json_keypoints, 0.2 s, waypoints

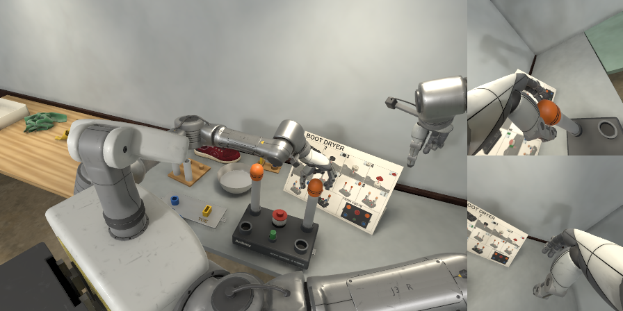R 721 -292 519, 0 0 -100, 100 -8 0, 69, tips 12 8 134, 26 93 135, 7 94 135, -11 43 71. L 674 -56 291, 1 0 -100, -72 69 -1, 64, tips 12 -11 134, 26 -91 135, 7 -92 135, -11 -43 71. Base. Camera -64 -377 993, 58 55 -60, 69 -73 -1
{"right": {"points": [720.4, -292.3, 638.9, 676.2, -288.8, 518.7, 765.3, -296.1, 519.0], "thumb": [11.6, 7.8, 134.0], "index": [26.1, 93.4, 135.4], "middle": [6.7, 93.6, 135.3], "ring": [-10.8, 43.5, 71.4]}, "left": {"points": [672.7, -55.5, 410.7, 643.3, -26.7, 290.3, 704.4, -85.1, 291.1], "thumb": [12.0, -10.7, 134.1], "index": [25.9, -91.1, 135.1], "middle": [6.8, -91.5, 135.2], "ring": [-11.0, -43.3, 70.9]}, "base": [0.0, 0.0, 0.000]}

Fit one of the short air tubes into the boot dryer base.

{"right": {"points": [720.6, -292.3, 638.7, 676.3, -288.8, 518.6, 765.6, -296.1, 518.8], "thumb": [11.9, 7.8, 134.0], "index": [26.0, 93.5, 135.4], "middle": [6.6, 93.3, 135.3], "ring": [-10.8, 43.3, 71.2]}, "left": {"points": [672.3, -55.3, 425.6, 642.9, -26.6, 305.2, 704.0, -84.9, 306.0], "thumb": [12.0, -11.2, 134.1], "index": [25.9, -90.0, 135.1], "middle": [6.8, -90.5, 135.3], "ring": [-11.0, -43.2, 71.0]}}
